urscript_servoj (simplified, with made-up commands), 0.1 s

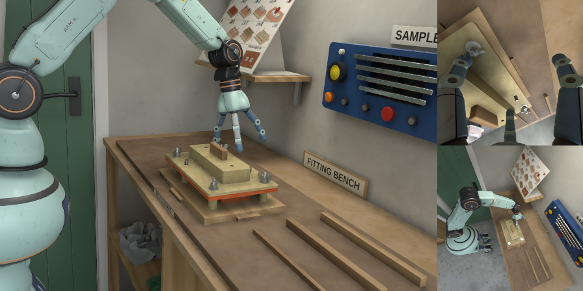R joints -1 29 95 -19 44 72, 550 -42 134, 14 -22 -97, 52 -82 26, 142, tips 0 -77 149, 71 41 147, -71 41 147. Torso joints 291. Base. Camera -24 -1071 475, 42 86 -29, 90 -43 6
servoj([-0.0250, 0.5002, 1.6557, -0.3338, 0.7600, 1.2626])
rq_move(0)
set_thumb([0.000, -0.077, 0.149])
set_index([0.071, 0.041, 0.147])
set_middle([-0.071, 0.041, 0.147])
set_torso([0.291])
set_base([0.000, 0.000, 0.0000])

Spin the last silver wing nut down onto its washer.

servoj([-0.0517, 0.5295, 1.6009, -0.3298, 0.7931, 1.2766])
set_thumb([0.000, -0.083, 0.146])
set_base([0.000, 0.000, 0.0005])
